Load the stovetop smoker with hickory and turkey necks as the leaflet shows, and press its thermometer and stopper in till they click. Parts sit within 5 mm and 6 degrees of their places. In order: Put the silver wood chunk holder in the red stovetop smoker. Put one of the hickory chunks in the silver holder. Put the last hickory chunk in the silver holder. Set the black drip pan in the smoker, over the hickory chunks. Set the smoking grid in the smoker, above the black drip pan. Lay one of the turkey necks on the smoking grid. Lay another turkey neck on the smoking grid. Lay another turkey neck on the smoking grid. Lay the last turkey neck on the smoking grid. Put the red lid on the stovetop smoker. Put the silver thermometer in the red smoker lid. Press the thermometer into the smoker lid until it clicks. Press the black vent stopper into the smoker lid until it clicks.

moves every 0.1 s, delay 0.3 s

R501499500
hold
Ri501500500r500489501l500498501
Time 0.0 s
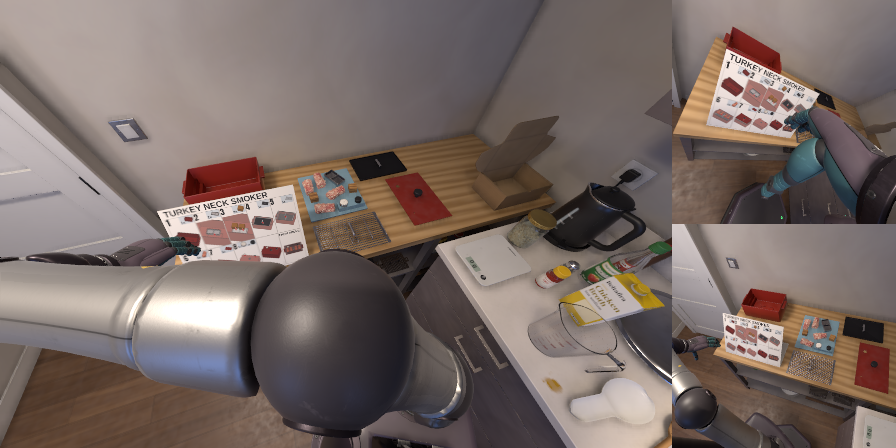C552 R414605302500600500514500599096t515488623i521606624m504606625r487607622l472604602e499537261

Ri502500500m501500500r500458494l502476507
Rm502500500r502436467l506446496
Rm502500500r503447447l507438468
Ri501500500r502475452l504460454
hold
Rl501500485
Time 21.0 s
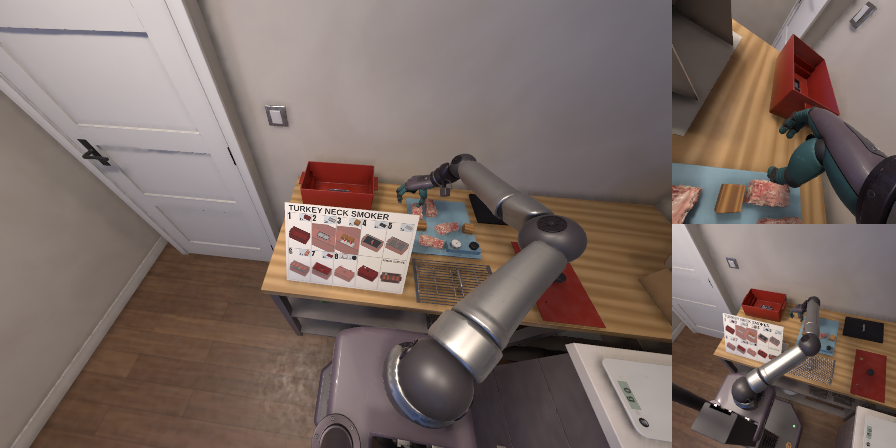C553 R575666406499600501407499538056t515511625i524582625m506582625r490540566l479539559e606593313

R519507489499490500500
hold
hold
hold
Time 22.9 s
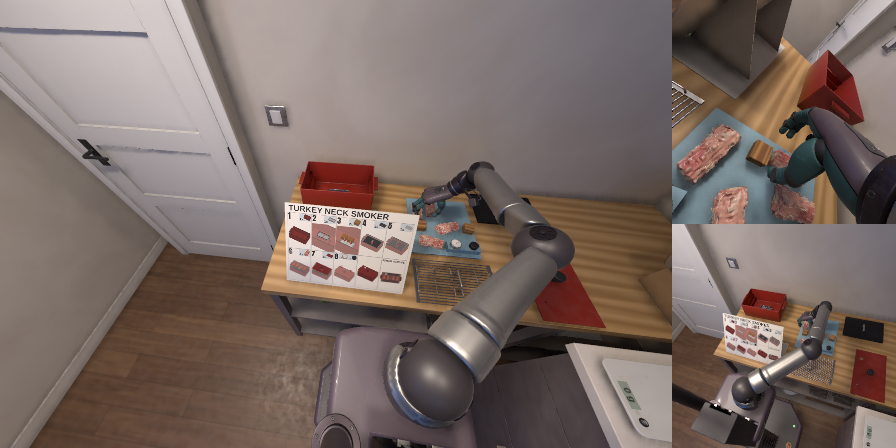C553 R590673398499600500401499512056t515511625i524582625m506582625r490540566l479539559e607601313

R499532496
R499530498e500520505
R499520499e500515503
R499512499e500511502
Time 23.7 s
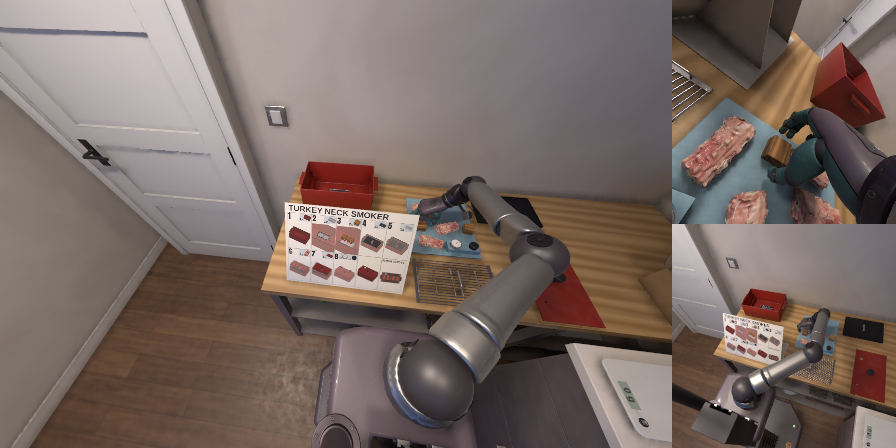C553 R590686395500600500401500511056t515511625i524582625m506582625r490540566l479539559e609607312

Rt500511500i500488500m500488500
Ri500495500m500490500
Rt500505499i500498499m500499499
Rt501512497i499496499m500498498r500500497l500501498
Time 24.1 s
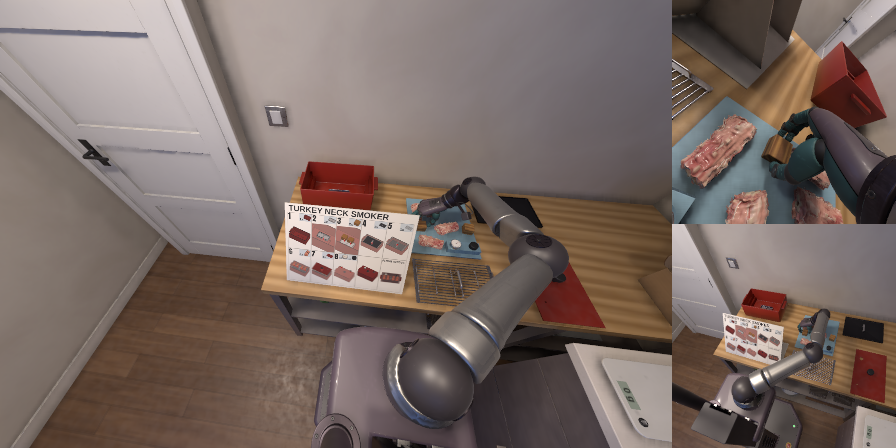C553 R590686395500600500401500511037t515520625i524572625m506572625r490540566l479539559e609607312

Rt501519495i499494498m500495497l501500497
Rt501517496i499493498r500500497
Rt501517496i499489498m499490497r500500497l501500498
Rr500500497l500500498
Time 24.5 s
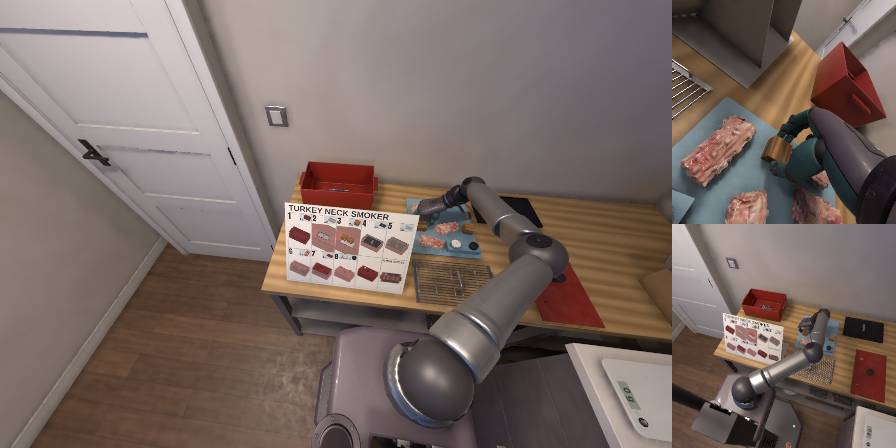C553 R590686395500600500401500511035t515521625i524570625m506571625r490540565l479539559e609607312

Ri499489498l500500498
Rr500500497l500500498
hold
Rt502518496r500501497l500501498
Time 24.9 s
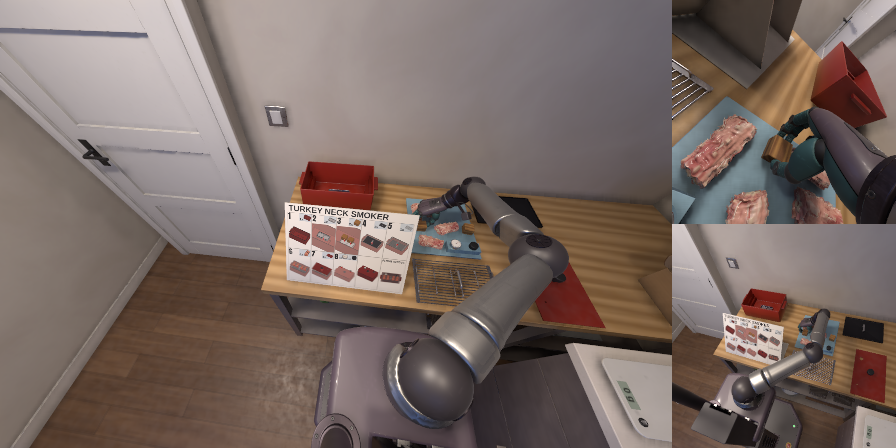C553 R590686395500600500401500511033t515522624i524570626m506570625r490540561l479539555e609607312

R500497499
R499488499
R496477500500502500500r500501498l500501499
R487466506500506500500
R475460512500512500500
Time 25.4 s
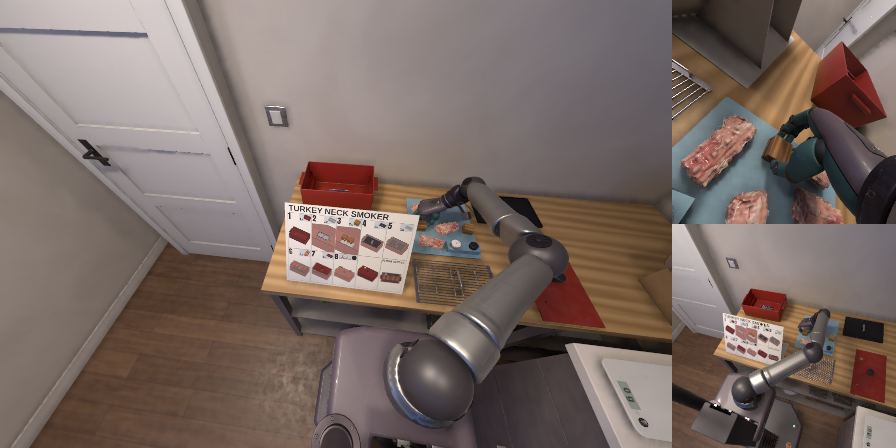C553 R590686395500600500401500511033t515522624i524570626m506570625r490541558l479540553e609607312

R464461518500517500500r499502499l500501499
R456464521500520500500
R453467523500522500500
R451468524500523500500
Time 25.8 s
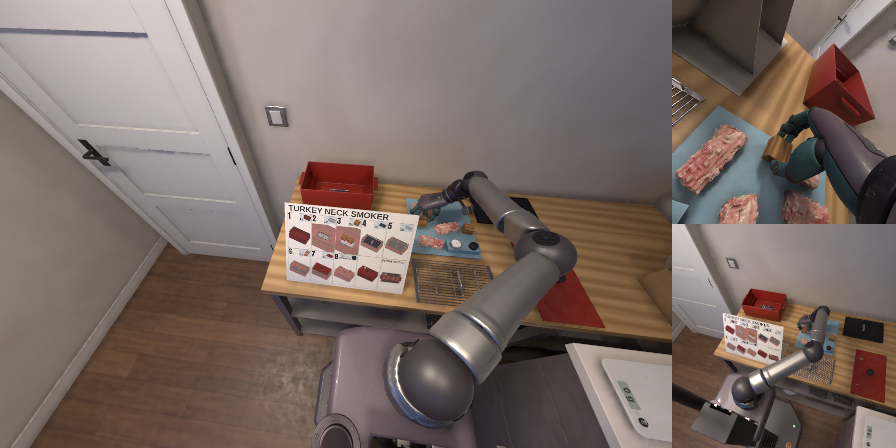C553 R587678397500600500401500516033t515522624i524570626m506570625r490541556l478541552e609602311

R451469524500524500500e483470507
R450469524500524500500
R451469524501524500500
R450469524501523500500
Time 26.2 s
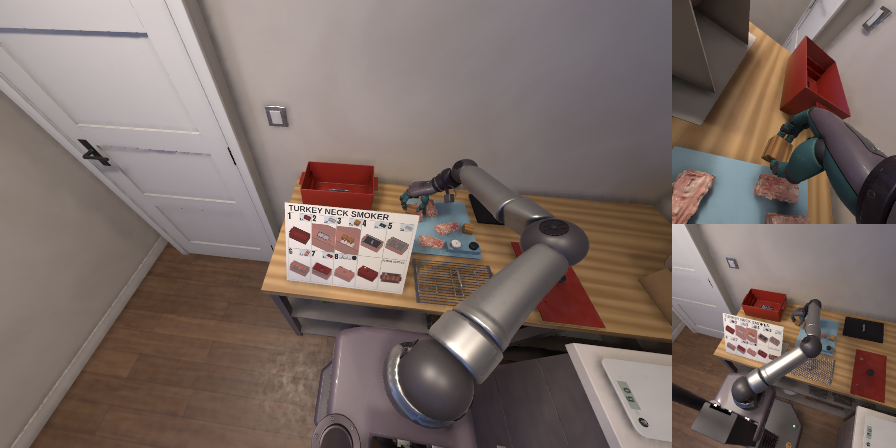C553 R574668404501600500407501537033t515522624i524570626m506570625r490543556l478542551e606592312

R450469524501523500500
R450471524501523501500
R450477525501524501500
R448484526500525500500
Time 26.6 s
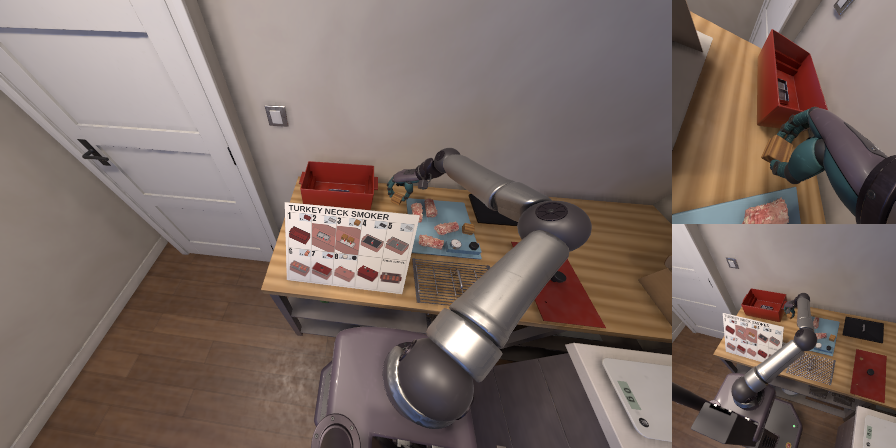C553 R560659411501600500419501559033t515522624i524570626m506570625r489543556l478542551e599582315

R447492526500526500500
R447496527500526500500
R447499527501526500500
R447500527501526500500
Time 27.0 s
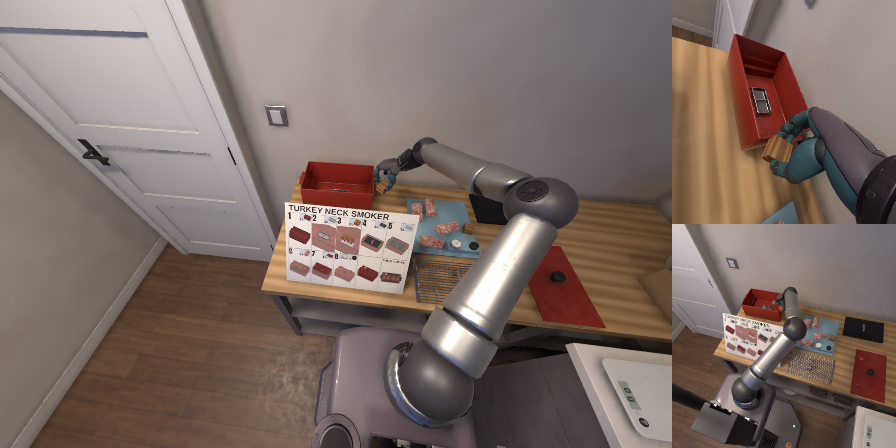C553 R544652419500600499436501577033t515522624i524570626m506570625r489543556l478542551e586571319

R447500527501526500500
R447501526501526500500
R447501526501525500500e425508517
R447501526501525500500e427517516
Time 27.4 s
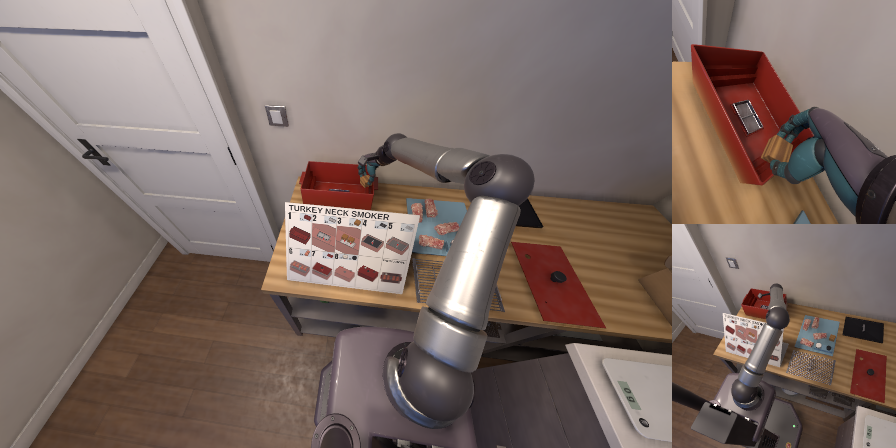C553 R529651428500600499460501592033t515522624i524570626m506570625r489543556l478542551e567565326

R449501526501525500500e431525515
R452502524501524499500e436531514
R459500520501520499500e447531511
R468500515501515499500
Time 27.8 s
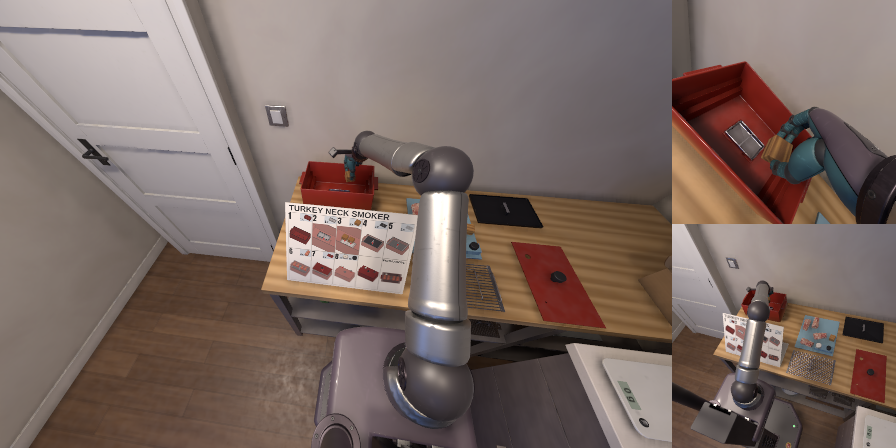C553 R513652436500600499485501599033t515522624i524570626m506570625r489543556l478542551e544566331

R480499508501510500500
hold
R497499500
hold
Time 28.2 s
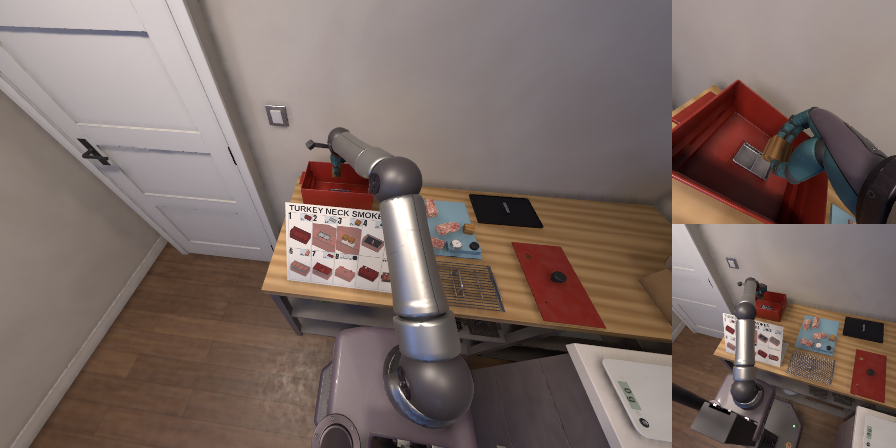C553 R499653443500600499508501600033t515522624i524570626m506570625r489543556l478542551e528575335

hold
hold
R501499499
hold
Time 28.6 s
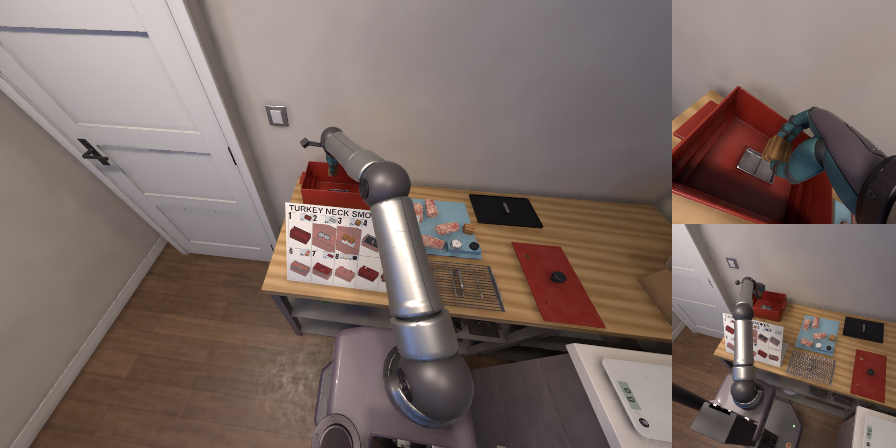C553 R497653445500600500512500599033t515522624i524570626m506570625r489543556l478542551e524577336

R502504499
R503514499
R503526499t500517496m500491497
R502537499
R502543498
R501546498
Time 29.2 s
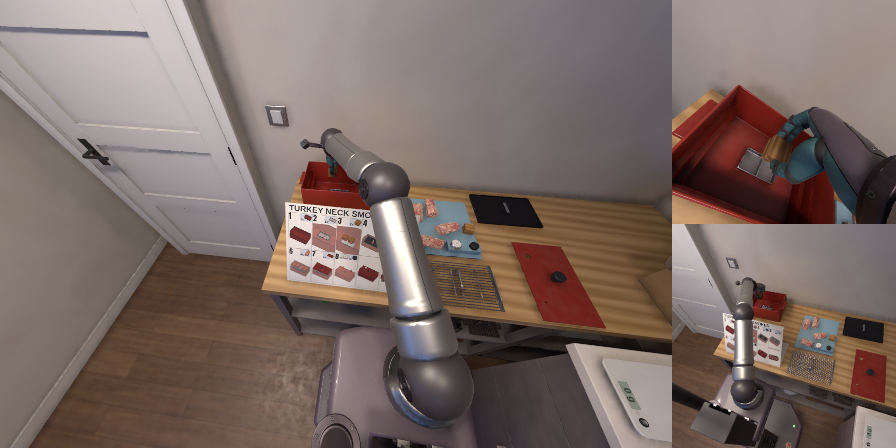C553 R497655445500600500512500599033t515522624i524570626m506570625r489543556l478542551e524578336

R501548498
R501547498
R501544499
R501538498
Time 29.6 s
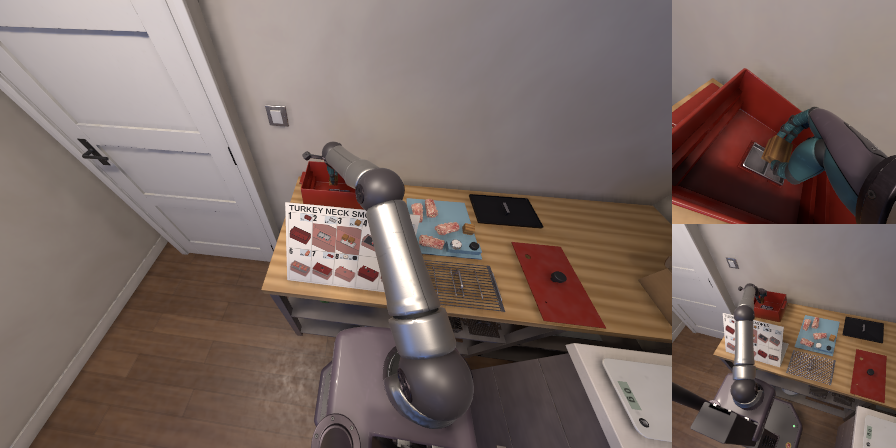C553 R497668445500600500512500599033t514522624i524570626m506570625r489543556l478542551e523583338

R500529499t502518496
R501521499
R501513499501499500500
hold
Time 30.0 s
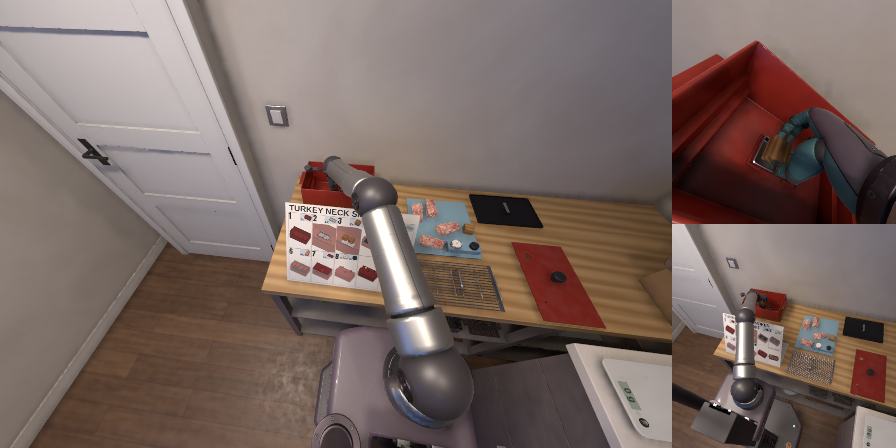C553 R497682445500600499512501599033t514522624i524570626m506570625r489543556l478542551e521591340

hold
R501501498500500500500
hold
hold
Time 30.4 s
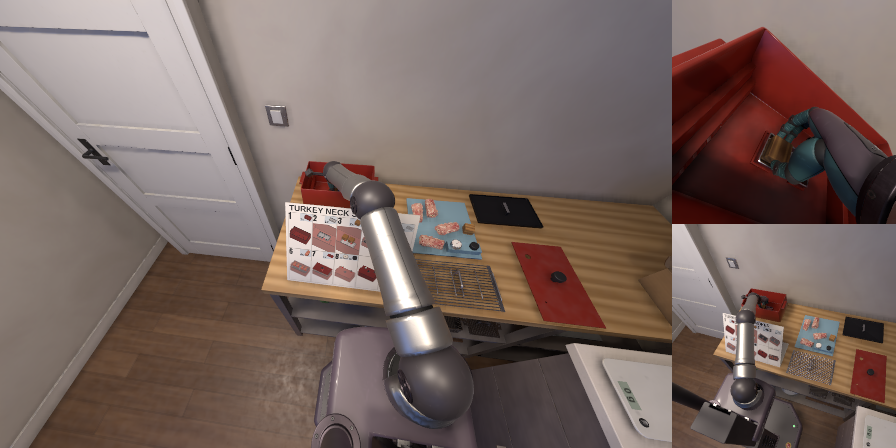C553 R497686445500600500512500599033t515522624i524569626m506570625r489543556l478542551e521594341

Rt501509499i499495499m500496499
Rt501500500i500500501m500499500
Rt500498500i500502500m500502500
Rt500496500i500504500m500504500
Rt500494500i500510500m500509500r500499502l500499501
Rt500494500i500511500m500507500r501497503l501497503
Rt500497500i500506500m500507501r500499505l500499504
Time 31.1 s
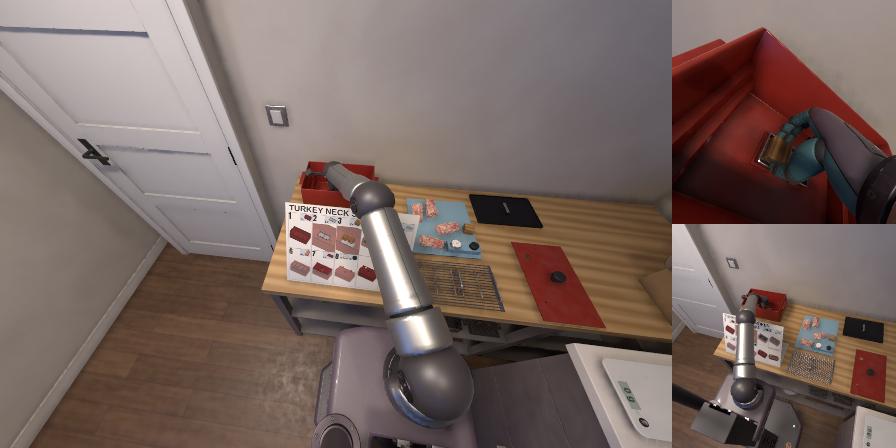C553 R497686445500600500512500599036t515520625i524570626m506571625r489543556l478542551e521594341

Ri500501499m500502500r500499503l501499503
R502492498t500497500i500502500m500504500r500501505l500501504
R503482498r500499505l501499505
R510468495i500503500r500499505
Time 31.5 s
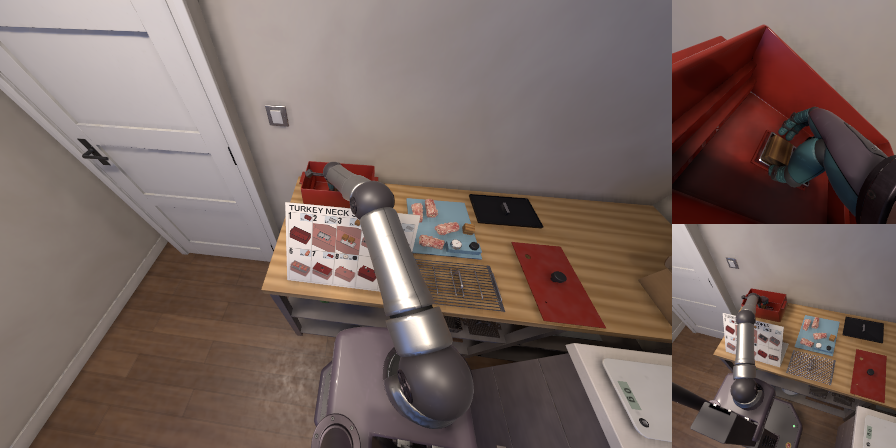C553 R497686445500600500512500599051t515514625i524580626m506578625r490541559l478540553e521595341

R522456491500501500500
R535449486
R546447482500502500500
R553452479
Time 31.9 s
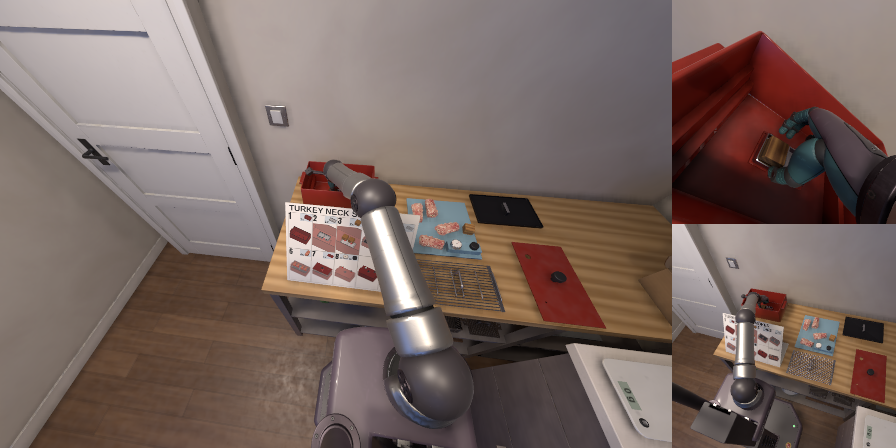C553 R498683444500600500512500599056t515511625i524582626m506582625r490540565l479539559e521591340

R559458476499502500500e538452480
R563465475499502500500e540457479
R566470474e541462478
R567475473500502500500e540467478
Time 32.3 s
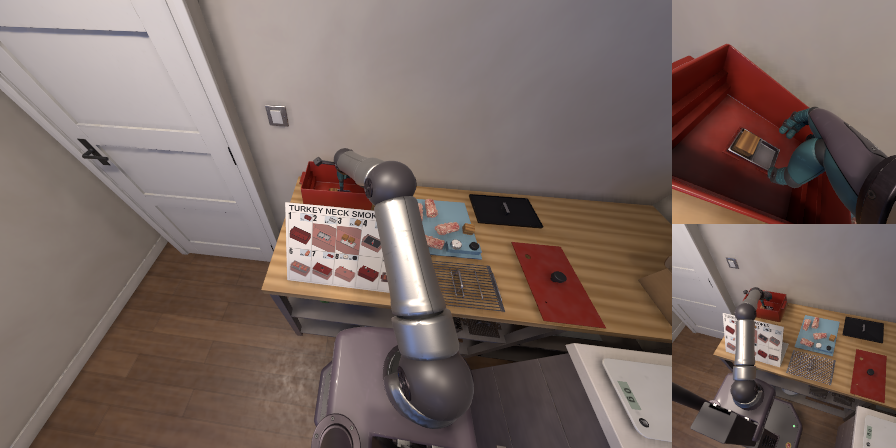C553 R509668440500600500513500599056t515511625i524582625m506582625r490540566l479539559e528575336

R569482472500503500500
R570490472
R571499472500503500500
R571505472
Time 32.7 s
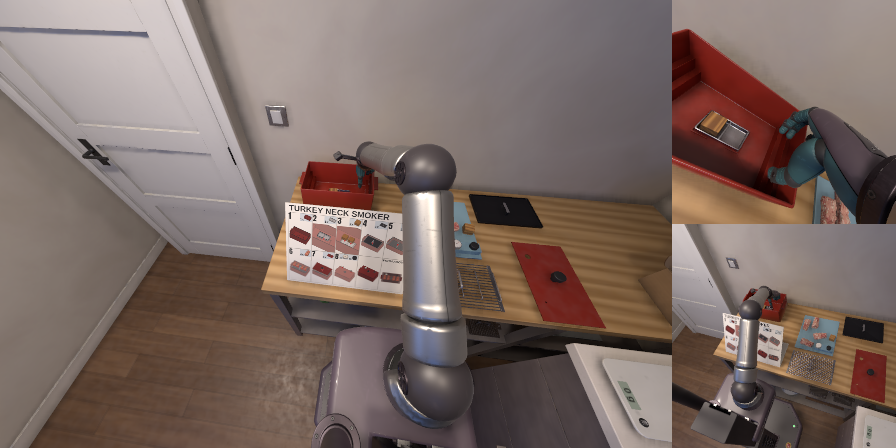C553 R528658433500600500515500599056t515511625i524582625m506582625r490540566l479539559e540562329

R570509472500502500500
R571511472500502500500
R571511472500503500500
R571512472
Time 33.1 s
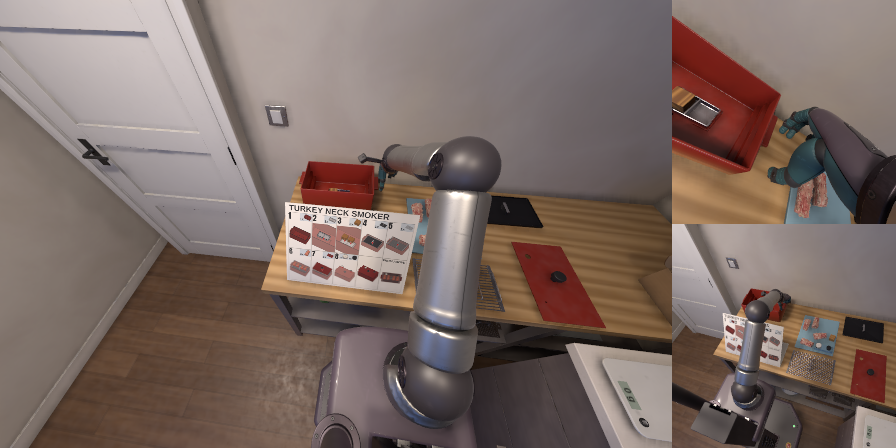C553 R549656425500600500518500598056t515511625i524582625m506582625r490540566l479539559e551556323

R571512472500503500500
R570512472
R570512473500503500500
R570512473
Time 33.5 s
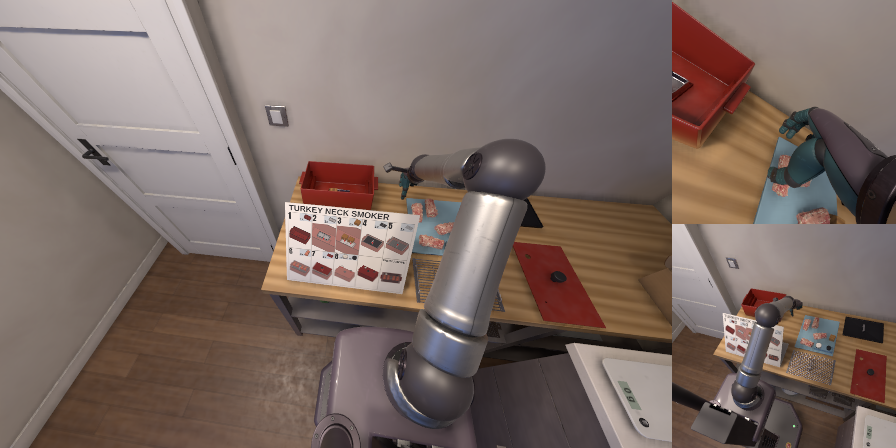C553 R571660417500600500521500598056t515511625i524582625m506582625r490540566l479539559e564555318

R570512472500503500500
R570511472
R570512472500503500500
R570511473
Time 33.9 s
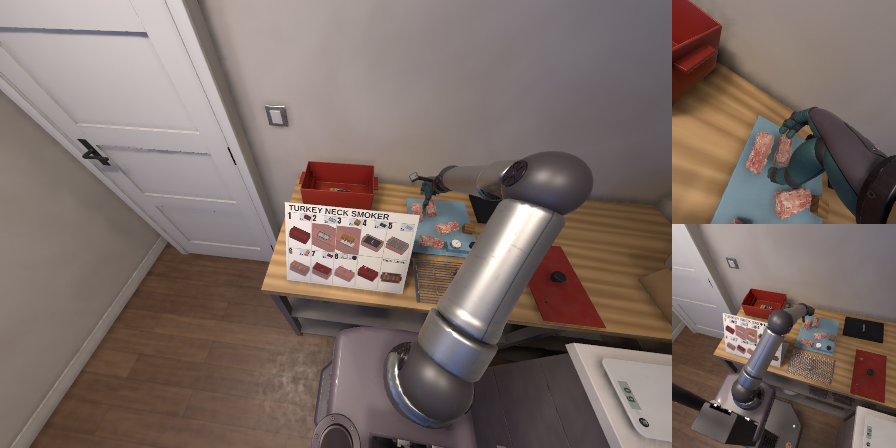C553 R592664409500600500523500597056t515511625i524582625m506582625r490540566l479539559e578556313

R570512473500503500500e550526470
R569511473e548528469
R567511473500503500500
R560509476
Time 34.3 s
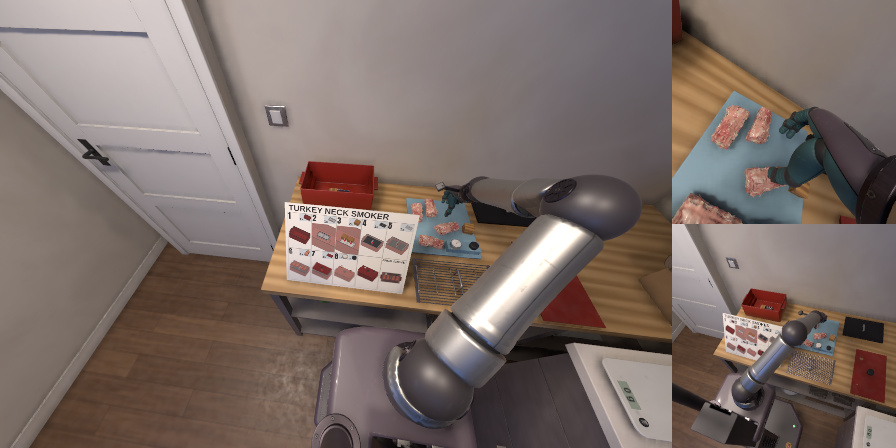C553 R613668401500600500526500597056t515511625i524582625m506582625r490540566l479539559e592561305

R548508480
R534505486500501500500
R519503491
hold
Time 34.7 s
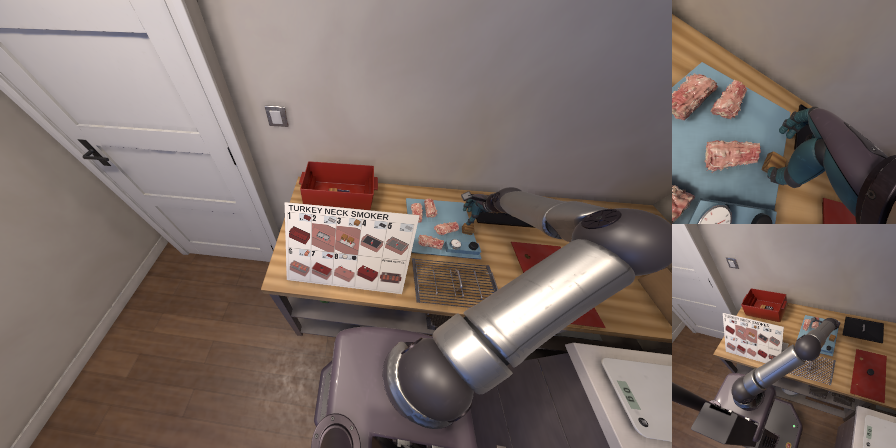C553 R633672393500600499528501596056t515511625i524582625m506582625r490540566l479539559e606570296

hold
hold
hold
R492505501
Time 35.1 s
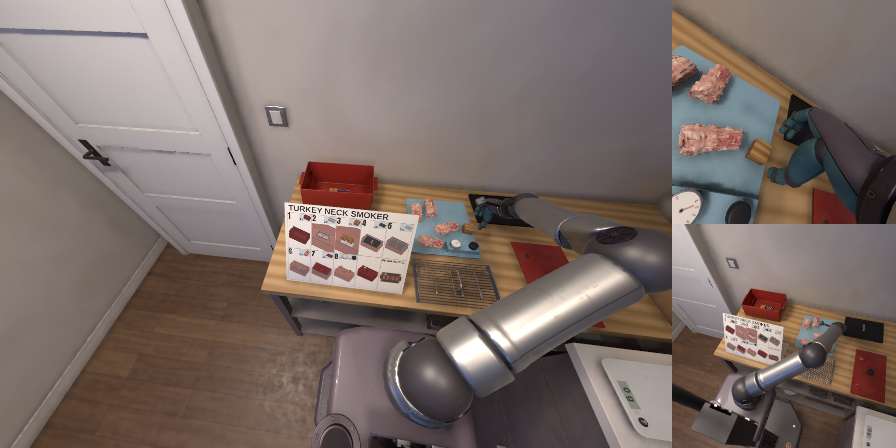C553 R642673390500600499529501596056t515511625i524582625m506582625r490540566l479539559e610574293

R486512503501499500500
R485521504
R490528502
R496530500
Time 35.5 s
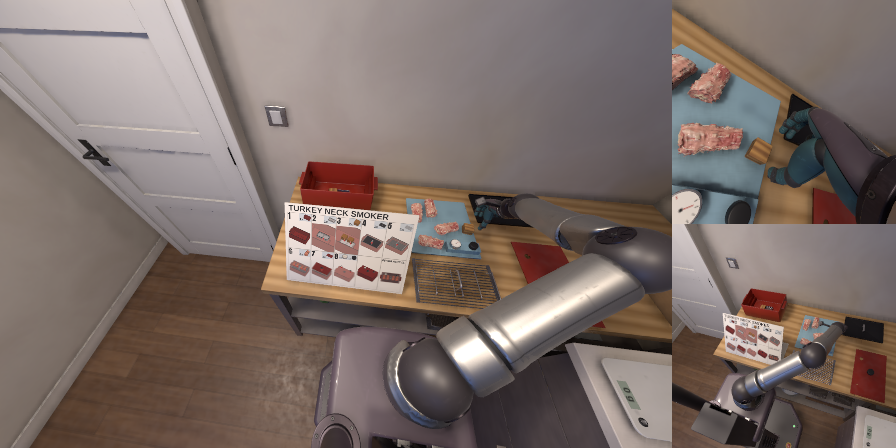C553 R641674390500600499529501596056t515511625i524582625m506582625r490540566l479539559e610574293

R498529499
R499520500
hold
hold
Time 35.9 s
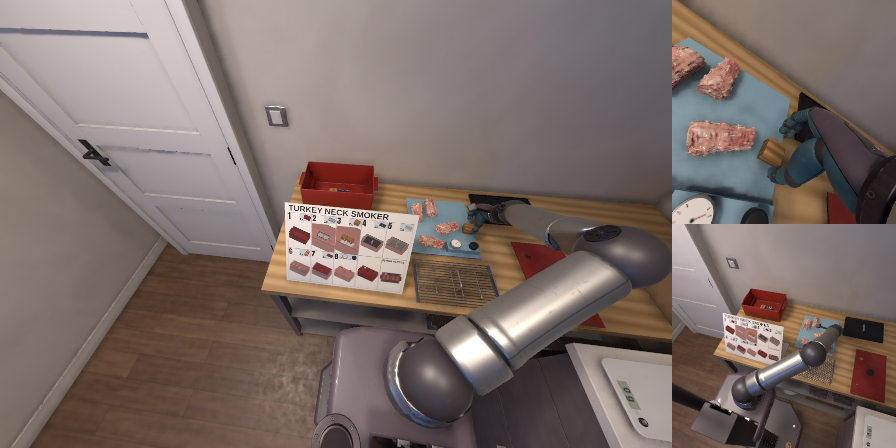C553 R639682391500600500528500596056t515511625i524582625m506582625r490540566l479539559e610577296

Rt500507500i500494500m500494500
Rt500513500i500488500m500488500
Ri500488500m500488500
Rt500511500i500488500m500488500
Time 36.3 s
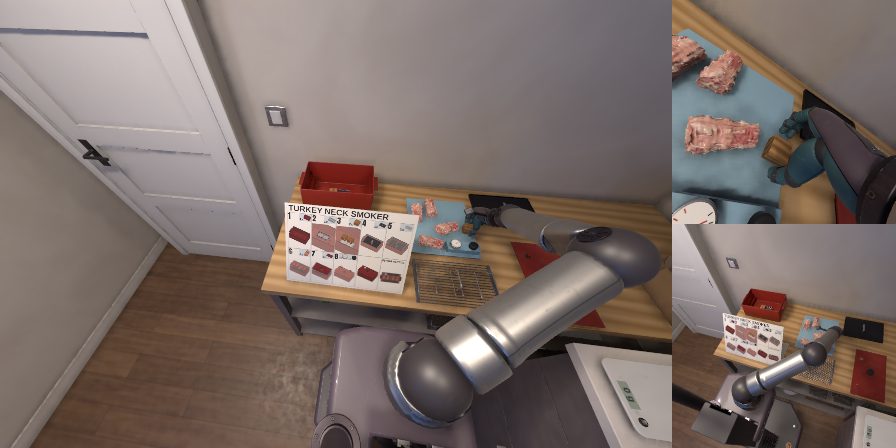C553 R638686391500600500528500596056t515511625i524582625m506582625r490540566l479539559e611580297

Rt500505500i500492500
Rt501506498i499498499m500498498r500500499
Rt502514496i499497498m500497497r500500497l500500498
Rt502520495i499495498m500495497l501500497
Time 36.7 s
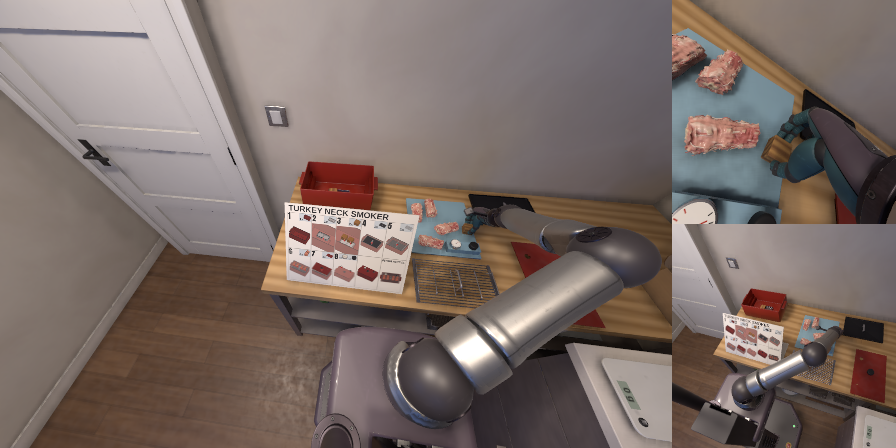C553 R639686391500600500528500596035t515521625i524570626m506570626r490540566l479539559e611580297

Rt501517496r500500497
Rt501516496i499491498m499491498r500500497l501501497
Ri499490498
Rr500500497l500500498
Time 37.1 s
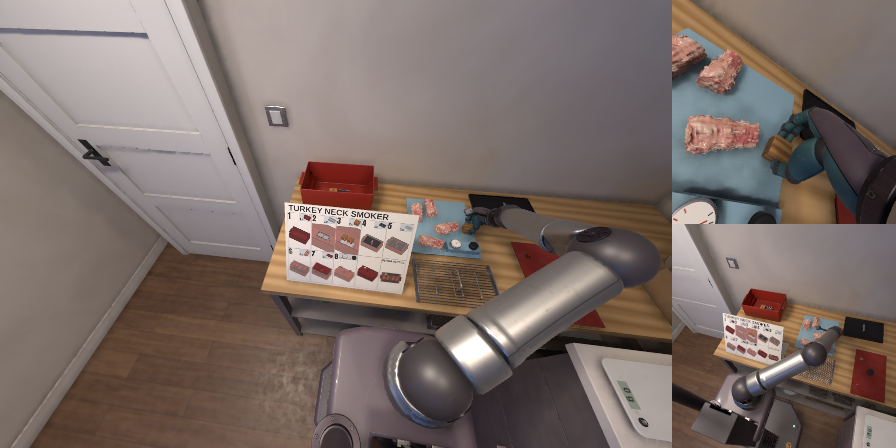C553 R638686391500600500528500596033t515523624i524571625m507571625r490540563l479539557e611580297

Ri499491498r500501497l500500498
hold
R499499499t501517496r500501497l500501498
R499497499
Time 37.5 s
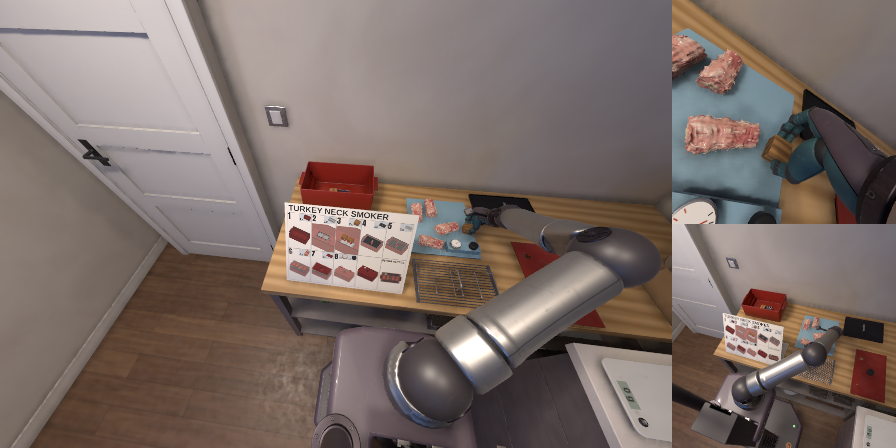C553 R638686391500600500528500596033t515523624i524571625m506571625r490540560l479540555e611580297

R498487499
R494476501r500501499l500501499
R481465506500499500500
R465460513
R449464519500498500500r499501499l500501499
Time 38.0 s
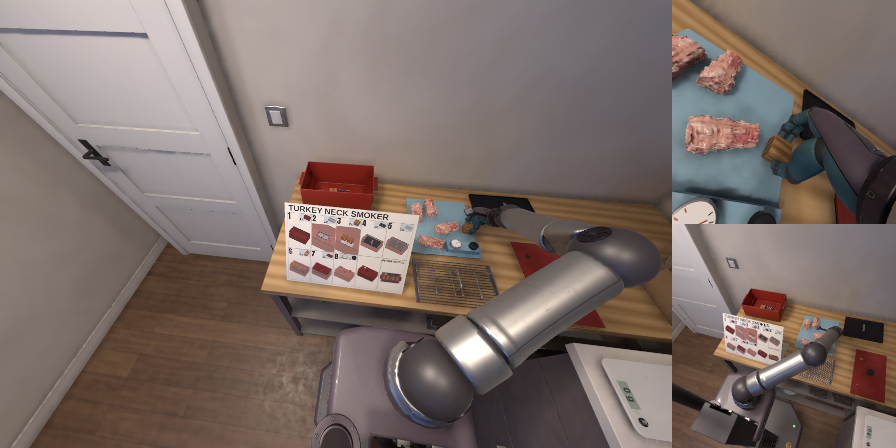C553 R638686391500600500528500596033t515523624i524571625m506571625r490541557l478540552e611580297

R438469524500498500500
R432475526500497500500
R430478526500497500500
R430479526500497500500
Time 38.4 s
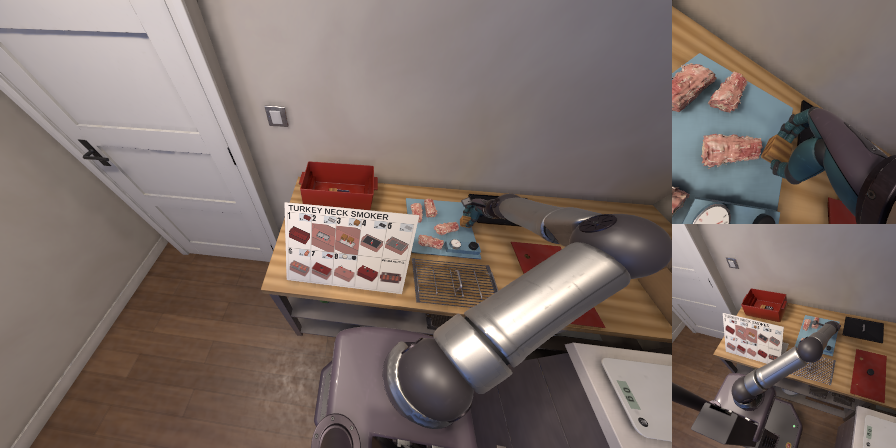C553 R631675394500600500527500596033t515523624i524571625m506571625r490542556l478541551e605571299

R429480526500497500500
R429480527500497500500e453483523
R429480527500497500500e453486522
R430480527500497500500e454489520
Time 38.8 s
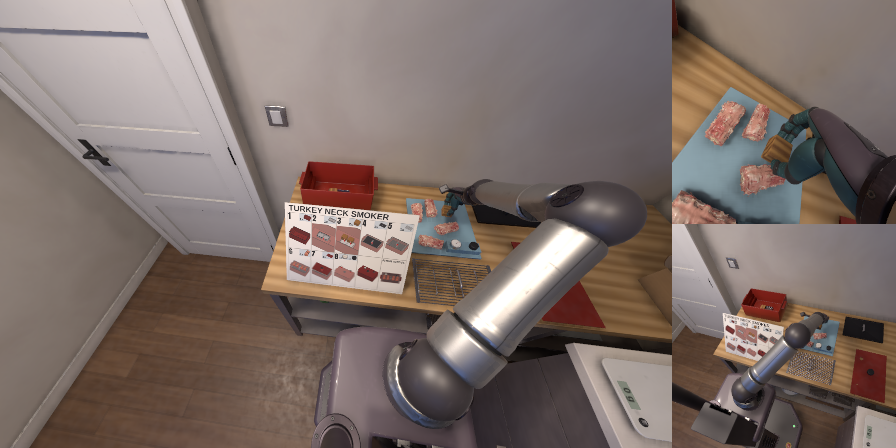C553 R611668402500600500524500597033t515523624i524571625m506571625r490542556l478542551e592562306

R430480527e454491519
R430480527500497500500
R429480527
R429480527500497500500
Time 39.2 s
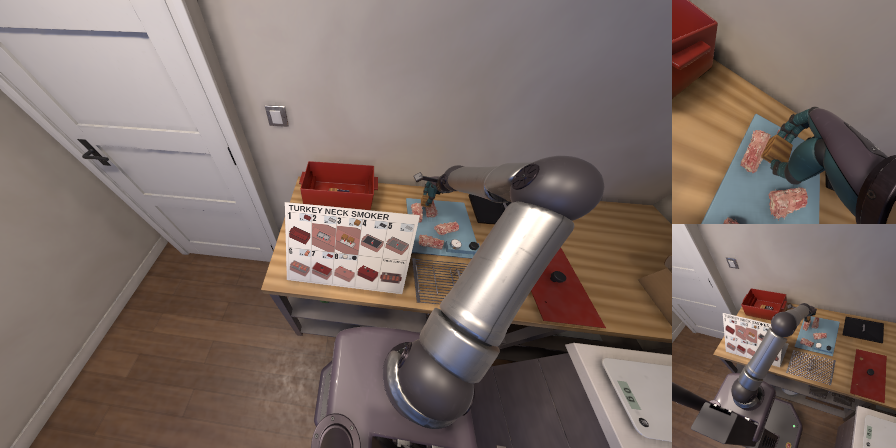C553 R589662411500600500521500598033t515523624i524571625m506571625r490542556l478542551e578557313

R430481526500497500500
R429481526500497500500
R430482526501497500500
R429487527501497500500t500516496r500501500
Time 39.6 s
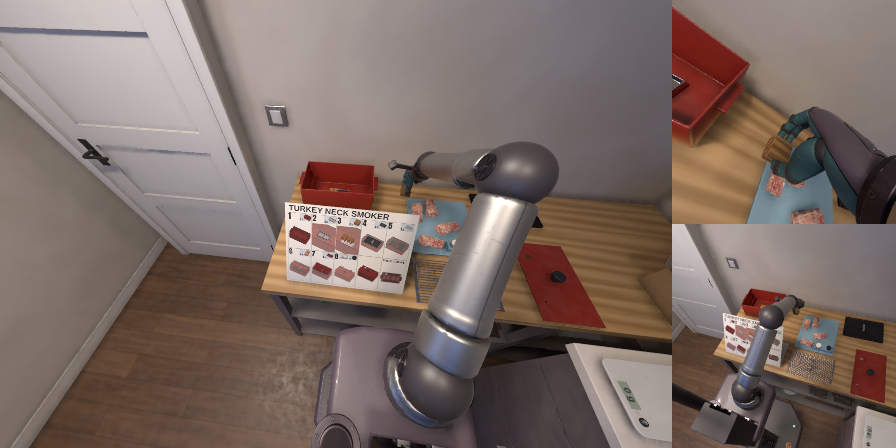C553 R568657419500600500519500598033t515523624i524571625m506571625r490542556l478542551e564555318

R429492527
R428497527500497500500
R429501527500497500500e464527523
R431503526500497500500e466531523
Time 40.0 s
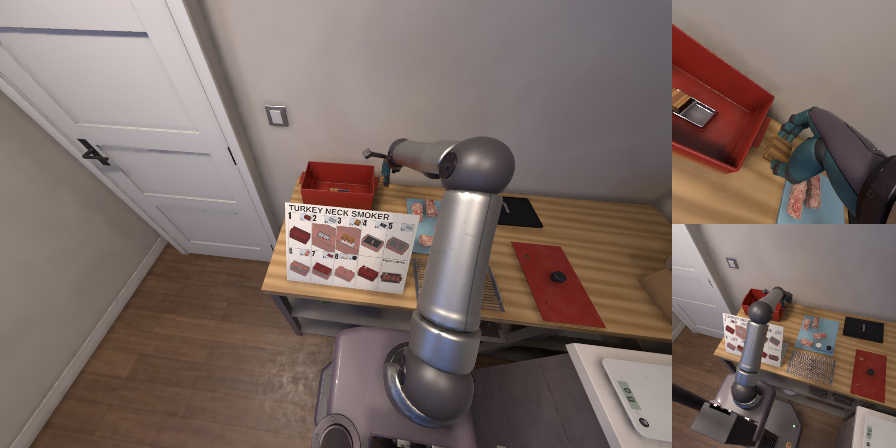C553 R547651428500600500516500599033t515523624i524571625m506571625r490543556l478542551e552556323

R435505525501497500500e467533522
R445504520e471530518
R457503516
R473501509
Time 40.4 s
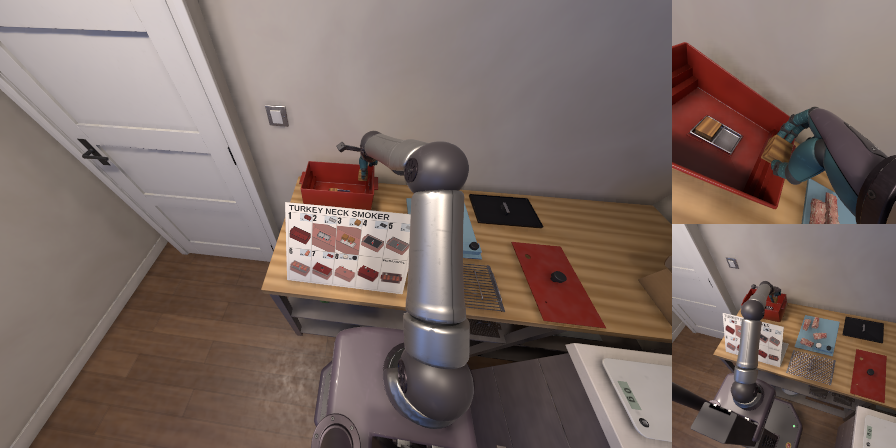C553 R526651437500600500513500599033t514523624i524571625m506571625r490543556l478542551e541563329

R486500504
hold
hold
hold
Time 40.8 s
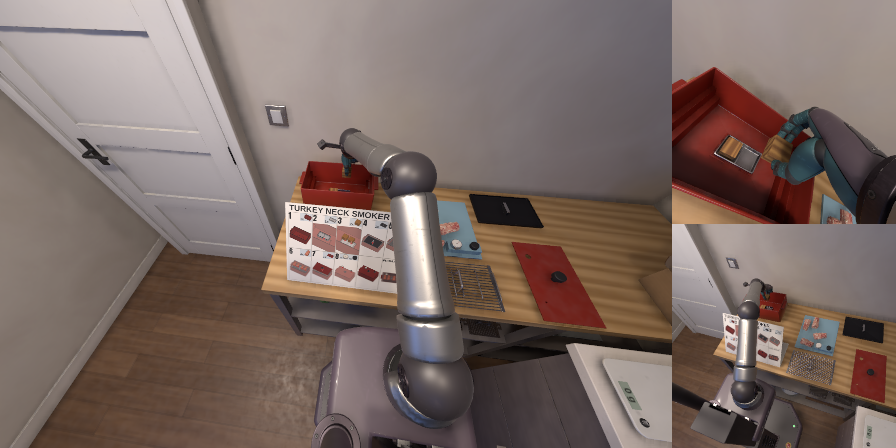C553 R511653442500600500511500599033t514523624i524571625m506571625r490543556l478542551e533571334

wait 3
R502499499
hold
hold
R503508498
R503519498499501500500
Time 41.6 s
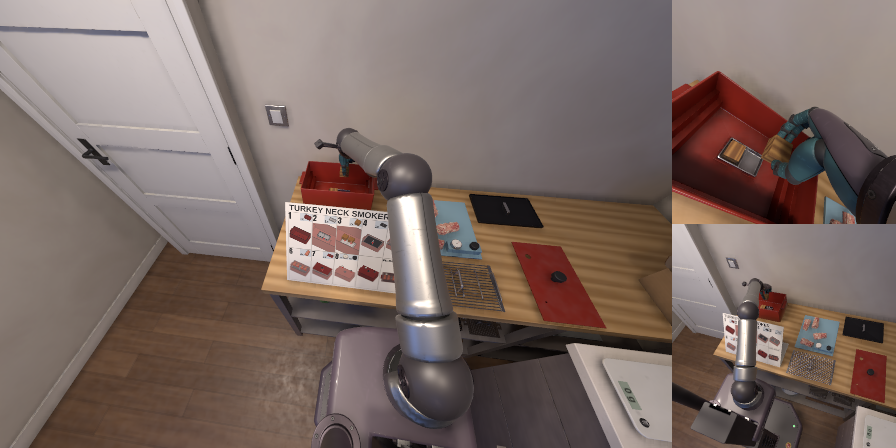C553 R509653443500600500511500599033t514523624i524571625m506571625r490543556l478542551e532571334

R503532498
R502540499
R501546498
R501547498
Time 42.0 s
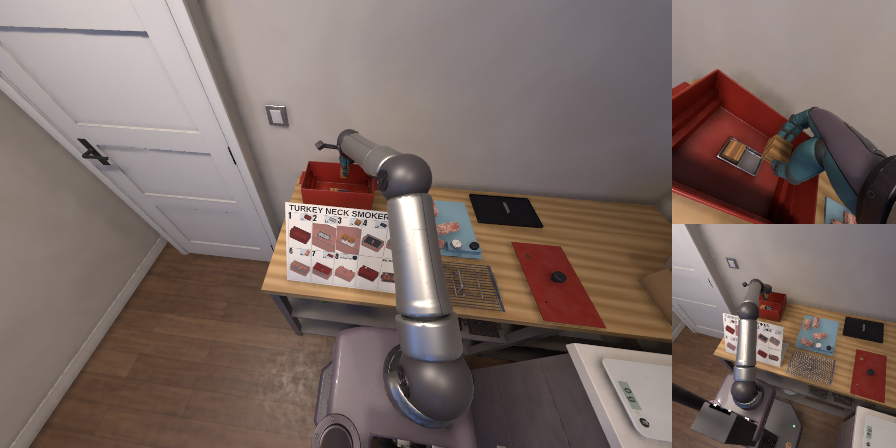C553 R510655443500600500511500599033t514523624i524571625m506571625r490543556l478542551e533572335

R501548498
R501546499
R501541499
R501534498
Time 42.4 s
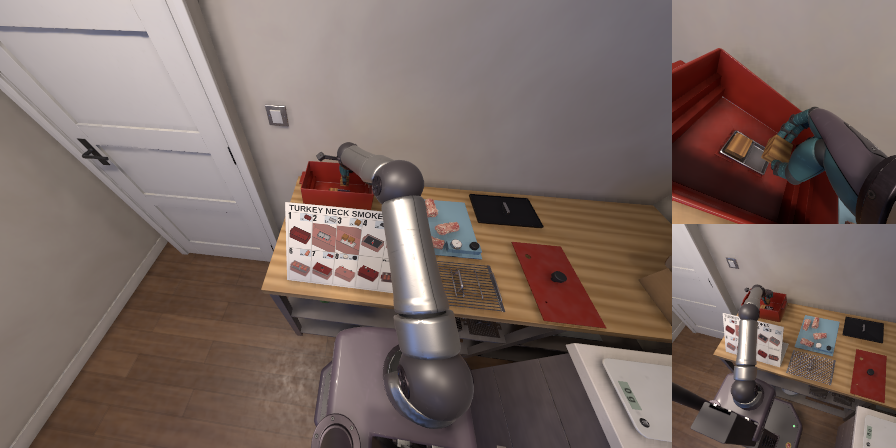C553 R510668443500600499512501599033t514523624i524571625m506571625r490543556l478542551e531578337

R501525498
R501517498
R501509499
hold
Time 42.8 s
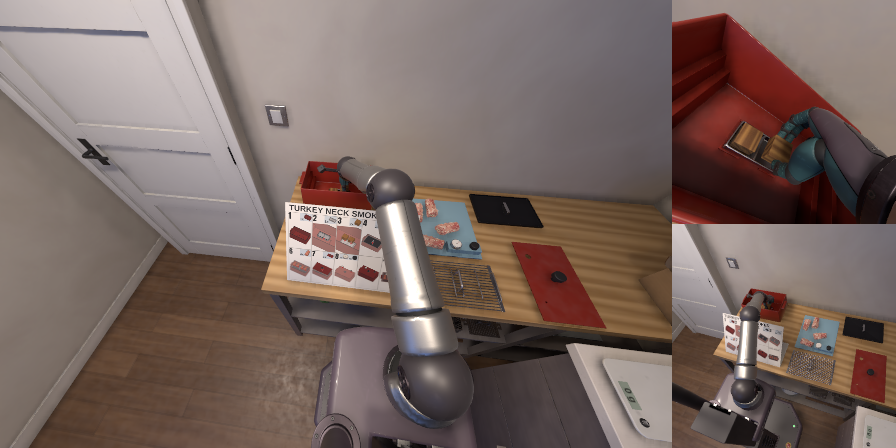C553 R510681443500600499512501599033t514523624i524571625m506571625r490543556l478542551e529586340

Rt502516497m500491497
hold
hold
Rt501509498i500496499m500496498
